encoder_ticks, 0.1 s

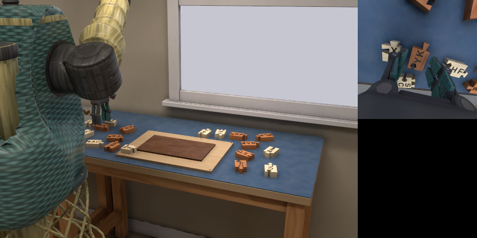R joints 113 -16 27 77 -29 -40 -27, 777 173 53, 0 0 -100, -97 25 0, 55. Torso joints 716. Base. Camera -841 -752 678, 90 29 -33, 30 -95 -1
3336,1870,2352,2925,1714,1592,1735,55,716,0,0,2048

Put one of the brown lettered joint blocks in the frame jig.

3318,1874,2360,2919,1681,1590,1755,55,717,0,0,2048
